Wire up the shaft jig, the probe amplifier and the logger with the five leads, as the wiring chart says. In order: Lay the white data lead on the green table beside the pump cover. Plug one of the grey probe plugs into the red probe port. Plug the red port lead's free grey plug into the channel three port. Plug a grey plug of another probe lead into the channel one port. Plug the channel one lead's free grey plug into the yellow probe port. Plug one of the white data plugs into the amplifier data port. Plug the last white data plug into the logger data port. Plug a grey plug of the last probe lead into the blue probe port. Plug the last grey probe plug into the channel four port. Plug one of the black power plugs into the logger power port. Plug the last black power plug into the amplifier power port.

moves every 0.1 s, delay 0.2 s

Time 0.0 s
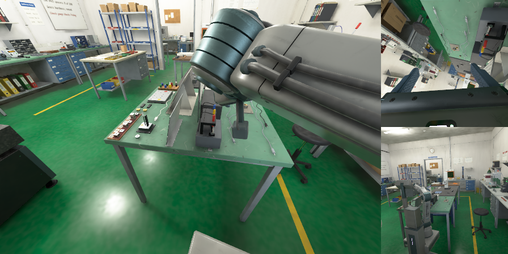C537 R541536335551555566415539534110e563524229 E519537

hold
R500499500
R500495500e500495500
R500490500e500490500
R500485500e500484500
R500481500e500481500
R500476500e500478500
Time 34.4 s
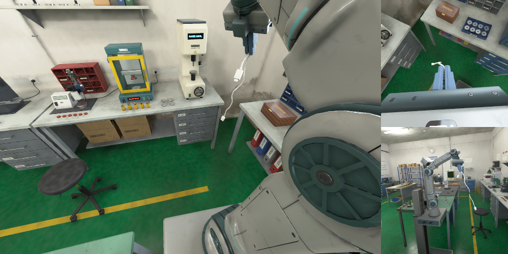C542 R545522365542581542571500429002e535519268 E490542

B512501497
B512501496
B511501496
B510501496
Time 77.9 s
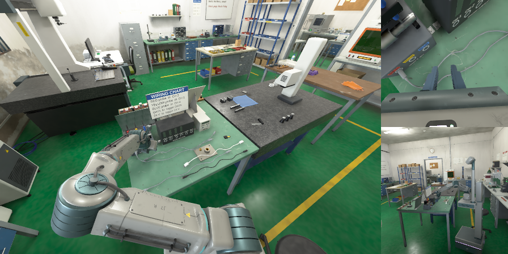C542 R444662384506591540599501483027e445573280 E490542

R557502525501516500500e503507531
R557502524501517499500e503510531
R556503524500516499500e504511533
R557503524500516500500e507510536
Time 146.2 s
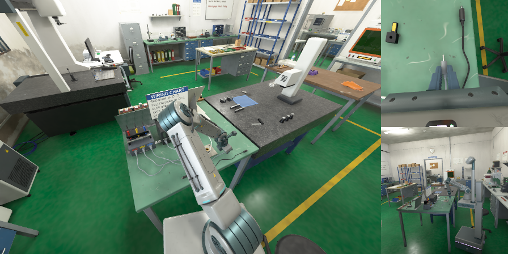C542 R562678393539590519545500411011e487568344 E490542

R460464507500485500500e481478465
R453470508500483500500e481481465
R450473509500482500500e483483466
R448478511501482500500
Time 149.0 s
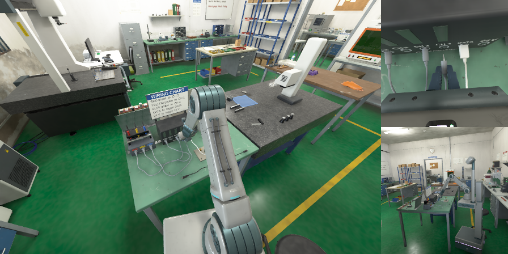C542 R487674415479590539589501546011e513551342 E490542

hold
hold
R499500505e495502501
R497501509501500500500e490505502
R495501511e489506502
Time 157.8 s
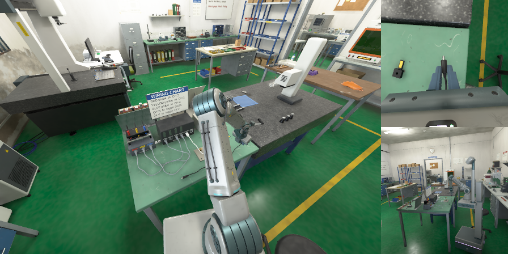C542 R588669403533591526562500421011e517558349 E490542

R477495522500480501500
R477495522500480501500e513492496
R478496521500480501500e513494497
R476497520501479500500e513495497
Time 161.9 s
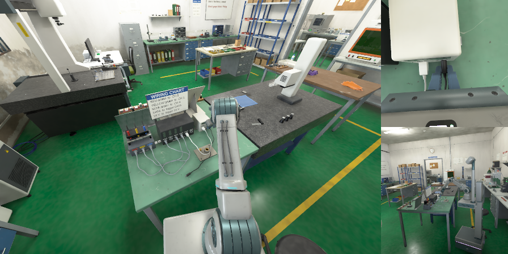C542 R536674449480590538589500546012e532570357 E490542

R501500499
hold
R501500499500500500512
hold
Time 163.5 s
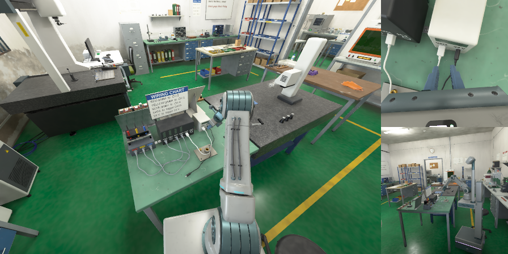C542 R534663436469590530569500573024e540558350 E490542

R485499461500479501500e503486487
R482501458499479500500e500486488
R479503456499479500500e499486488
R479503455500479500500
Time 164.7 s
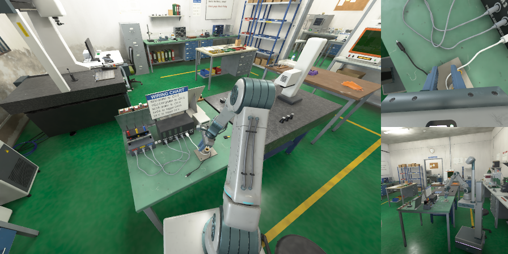C542 R513665385457590495488500599027e542543335 E490542

R480503455499480500500
R481503457500480500500e488494493
R484503463500483500500
R487502471500487500500
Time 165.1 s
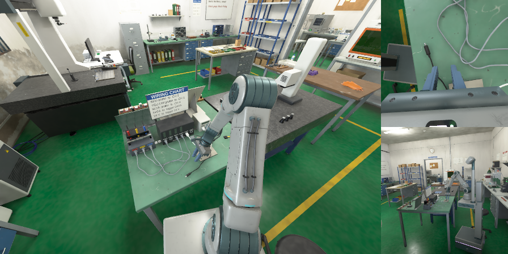C542 R505666366461590483460500592027e540539331 E490542

R492501482499492501500
hold
R500500498500499500500
hold
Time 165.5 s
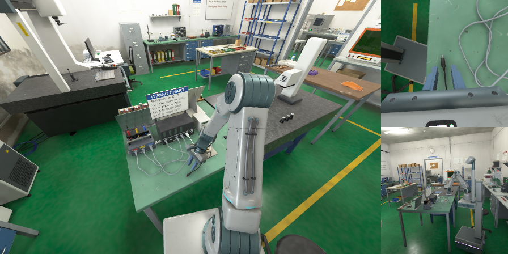C542 R500667355464590476444499583027e536538329 E490542

hold
R498509498500499500500
R496518496
R494525495499498500500
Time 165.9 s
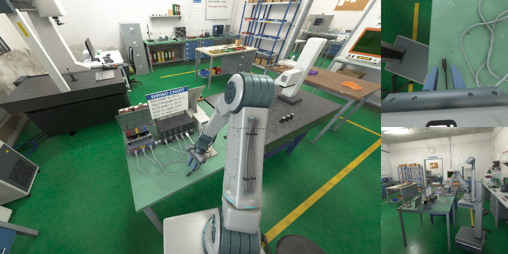C542 R499667354465590476442499582027e536538329 E490542

R494527495500498500500
R496526497
R499522498
R501515500500500500500
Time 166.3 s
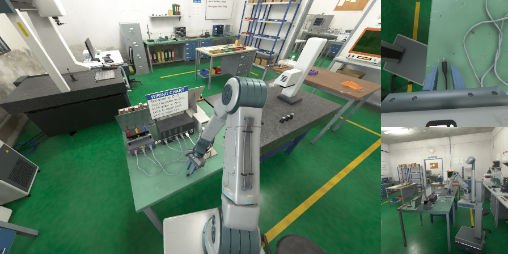C542 R497676352465590474440500580027e536543336 E490542

R500509500
R500504500
hold
hold
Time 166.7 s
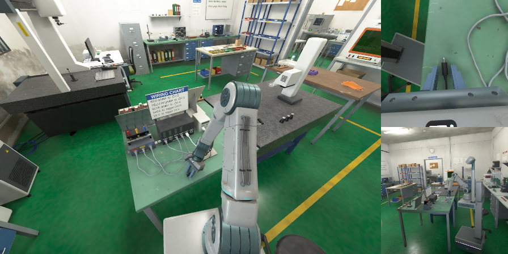C542 R497683352465590474440500580027e537548341 E490542

R500502500500500500474
hold
hold
hold
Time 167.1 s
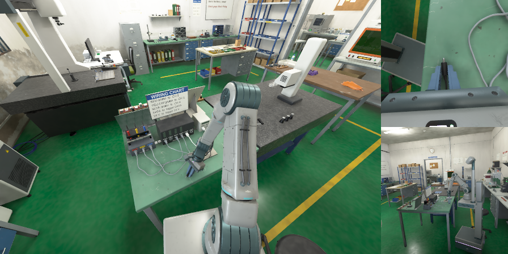C542 R497683352465590474440500580012e537549342 E490542

R499496501
R500486502500502500500
R505473506500505500500e498480479
R512463513500509500500
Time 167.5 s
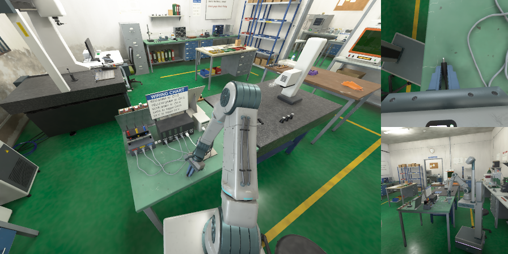C542 R497682352465590474440500580012e537548341 E490542

R518462520500513500500
R523469524500517500500
R527476526500519500500
R529479528500520500500
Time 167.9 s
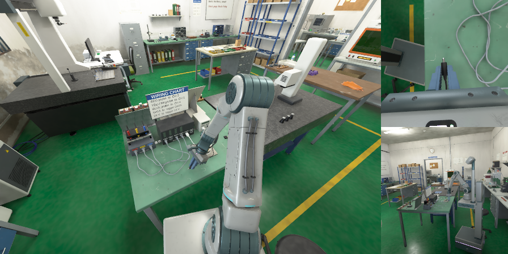C542 R502668357462590479452500588012e538539331 E490542

R531480530500520500500
R531481531500521500500
R532480531500521500500
R532480531500520500500
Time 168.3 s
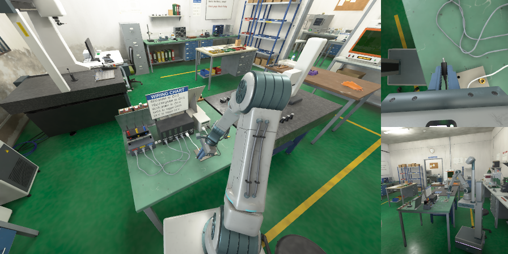C542 R514659369458590491478500598012e542535325 E490542

R530481530500520500500
R527484531500520500500
R522488530500520500500
R516493530500520500500
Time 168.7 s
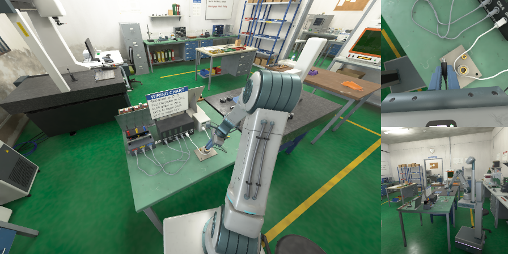C542 R526652381457590503507500600012e545534322 E490542

R507500531500520500500
R497507534500521500500
R487516535500521499500
R478524535500520499500e484515524
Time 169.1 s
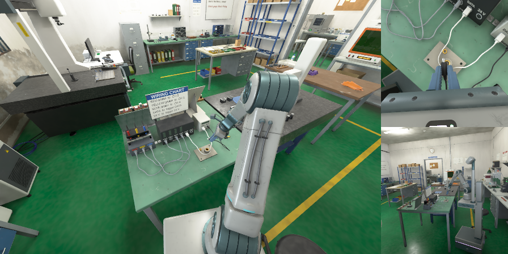C542 R531649392458590513531501595012e546535324 E490542

R471529534501520500500e480519528
R467532534501520500500e477521529
R467530533500521500500e476522527
R469527531500520499500
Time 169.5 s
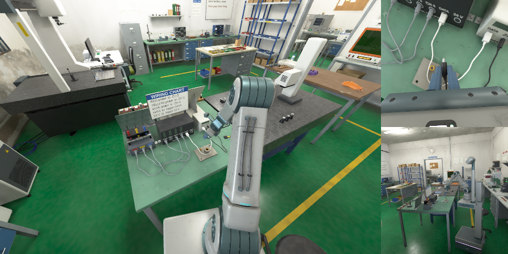C542 R522659408465590525559501581012e540541333 E490542

R474523529501520499500
R478518526501520500500
R482514521500518500500
R486510515500514500500
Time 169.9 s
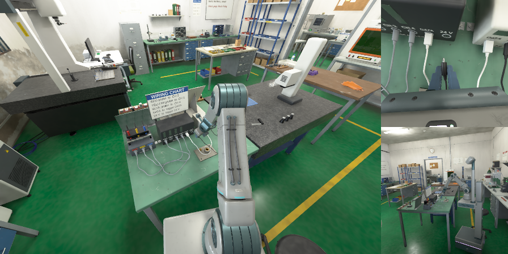C542 R512669419472590533577501564012e530550343 E490542

R491506510501509499500
R496502505501504500500
hold
hold
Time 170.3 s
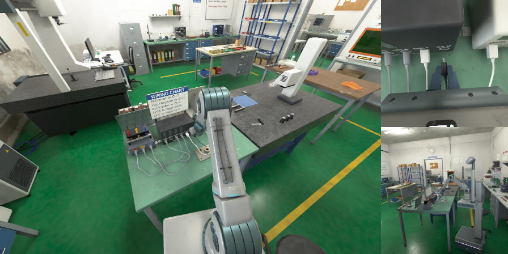C542 R506673426480590538589500546012e519555346 E490542

hold
R498501505
R497502510
R496502512
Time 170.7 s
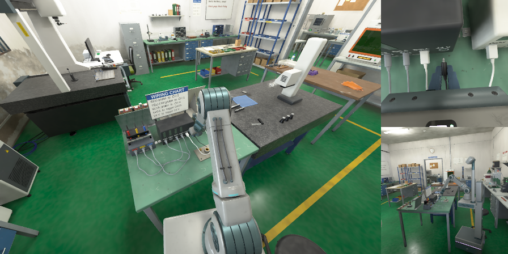C542 R506673426480590538589501546012e519555346 E490542

R496500510
R495500509
R494500510
R494500512
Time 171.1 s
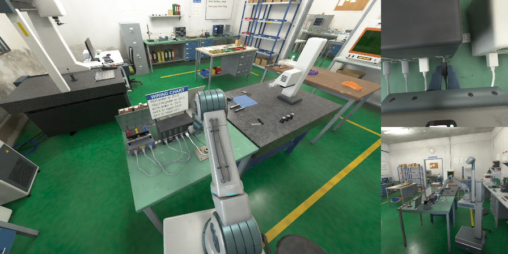C542 R504674430480590538589501546012e517558348 E490542

R493500514
R493501514503500501500
R495501511505500502500
hold
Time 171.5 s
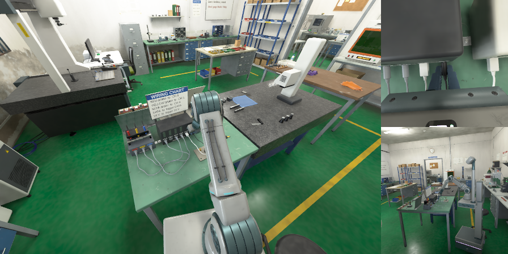C542 R502674434480591536589501546012e513560350 E490542

hold
hold
R498500504501500500500
R501499499500500499500
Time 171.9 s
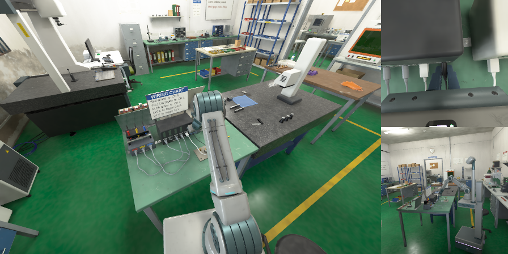C542 R503674434479590538589501546012e515560350 E490542

R501499498
R501499498500500500500
hold
hold
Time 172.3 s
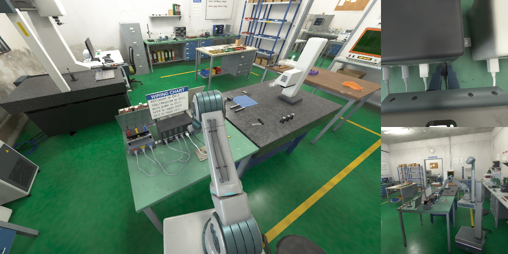C542 R503674433480590538589500546012e515559349 E490542

R501499499499500500511
hold
R501498499
R501491497
R501481493500500500540
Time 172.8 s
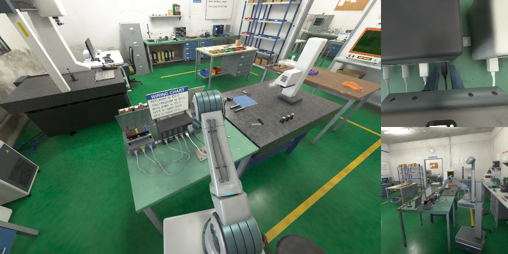C542 R503674433480590538589501546023e515559349 E490542

R497470484501500500540
R493466475501500500540e495469472
R490466466501500501540e495466466
R487469461501500501518e496467463
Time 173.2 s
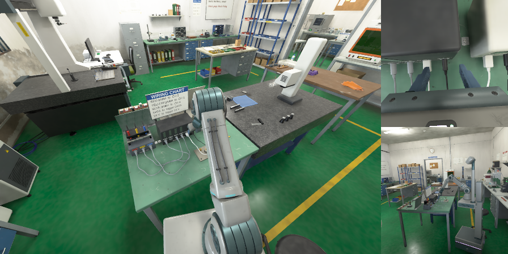C542 R503667429480590538589500546063e515554344 E490542

R486471459e498468461
R485471459501500500500e497470460
R485471459
R485472459501500500500
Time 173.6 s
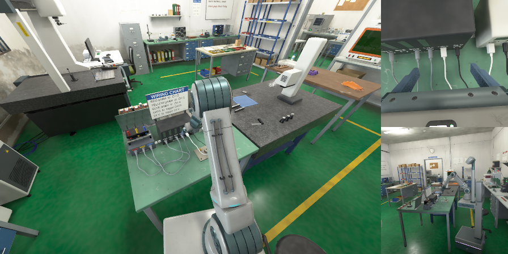C542 R498654415479589540589501546110e513540330 E490542

R486472461
R487474464501500500500
R489479470
R492485478
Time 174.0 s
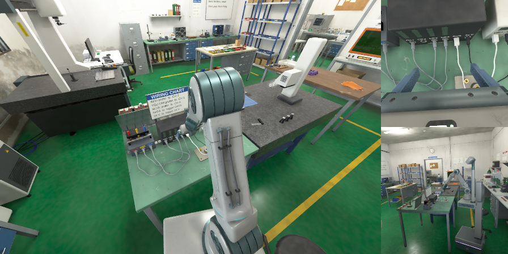C542 R493643398479589541589500546110e513530313 E490542

R496492489500500500500
hold
hold
hold
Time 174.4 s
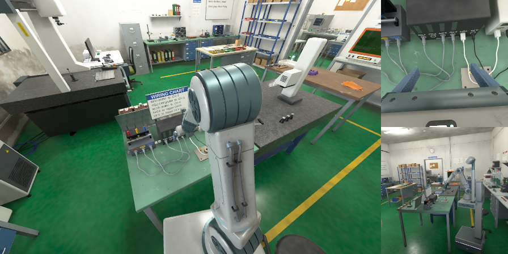C542 R489636389479588542589499546110e513525302 E490542

hold
hold
hold
hold
